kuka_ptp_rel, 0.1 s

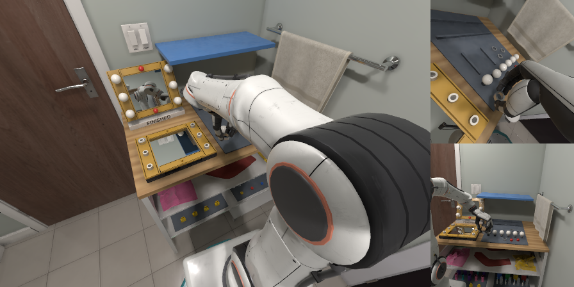R joints -2 -7 118 -60 71 66, 525 -99 87, -1 0 -100, 41 -91 -1, 25, tips 21 43 176, 33 90 178, 9 90 178, -14 59 80, -31 59 73. Torso joints 335. Base. Head -20 45. Camera 17 129 584, 67 -24 -71, -34 -94 0

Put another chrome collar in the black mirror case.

PTP_REL {A1 -2.20, A2 -0.47, A3 -0.12, A4 1.02, A5 -0.74, A6 -2.00}
GRIP(10.9)
